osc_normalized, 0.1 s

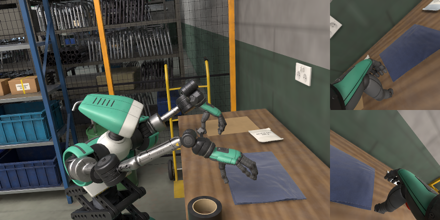R 830 -22 103, 30 14 -94, 86 40 33, 83, tips 15 -1 124, 21 96 125, 4 97 125, -12 97 122, -27 94 107. L 601 197 146, -6 -4 -100, -82 -57 7, 50, tips 15 -14 124, 21 -78 126, 4 -79 125, -12 -79 122, -28 -81 109. Camera 1200 -800 642, -62 72 -31, 77 63 -10

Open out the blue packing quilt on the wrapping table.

[0.024, 0.007, -0.053, 0.000, 0.000, 0.000, -0.78, 0.000, 0.000, 0.000, 0.000, 0.000, 0.000, 0.000, 0.000, 0.000, 0.000, 0.000, 0.000, 0.000, 0.000, 0.000, 0.030, -0.001, -0.126, -0.001, 0.008, 0.020, 0.04, 0.000, 0.021, 0.003, 0.000, -0.015, 0.003, 0.000, 0.000, 0.000, 0.000, 0.000, 0.000, 0.000, 0.000, 0.000]
